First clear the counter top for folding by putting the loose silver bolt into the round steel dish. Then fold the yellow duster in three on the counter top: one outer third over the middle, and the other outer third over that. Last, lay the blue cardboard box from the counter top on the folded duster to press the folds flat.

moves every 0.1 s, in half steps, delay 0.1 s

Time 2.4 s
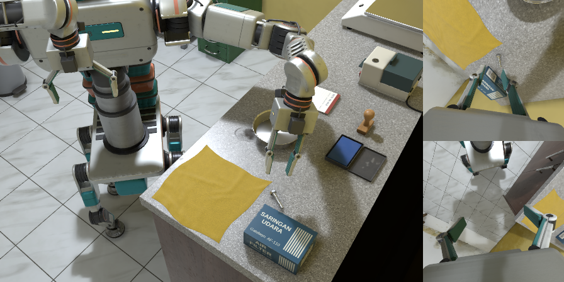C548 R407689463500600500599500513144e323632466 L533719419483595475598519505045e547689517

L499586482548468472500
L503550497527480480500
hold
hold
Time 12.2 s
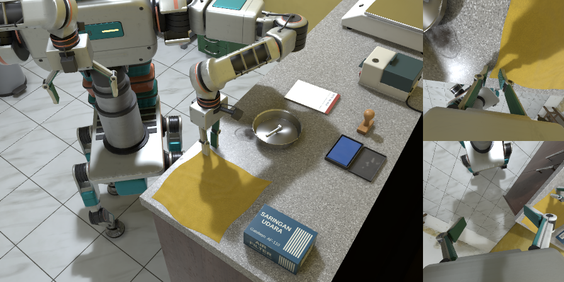C548 R407689463500600500599500513144e323631466 L488740462497600497436496423029e549685522

hold
L500506500500500500472
hold
L500504500
hold
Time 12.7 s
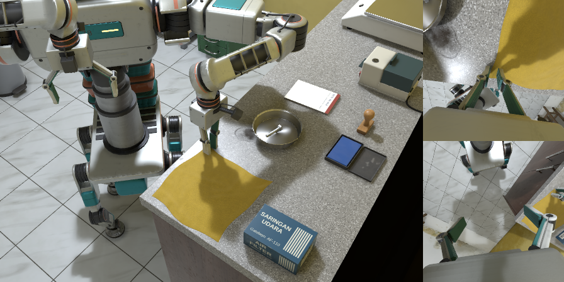C548 R407689463500600500599500513144e323631466 L488741461498600497436496423009e549685522

L501504502
hold
hold
hold
L500506500
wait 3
L492478488
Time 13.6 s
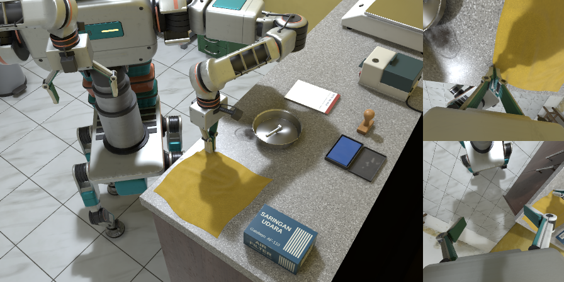C548 R407689463500600500599500513144e323631466 L488741461497600497436496423002e550685522

L482456474502500499500
L466440447501498498500
L450444427503498497500
L441466411503498497500
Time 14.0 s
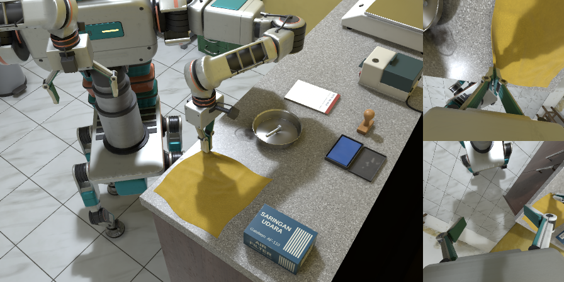C548 R407689463500600500599500513144e323631466 L484734456498600498437497423002e547683516

L439492403
L446518413501500498500
L456534432
L471530458
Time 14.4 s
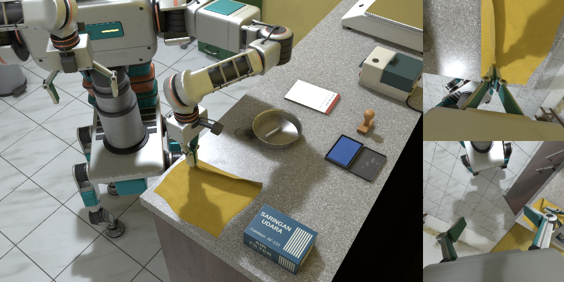C548 R407689463500600500599500513144e323631466 L474733441500600501437500422002e536679500

hold
hold
L499502498500498500500
hold
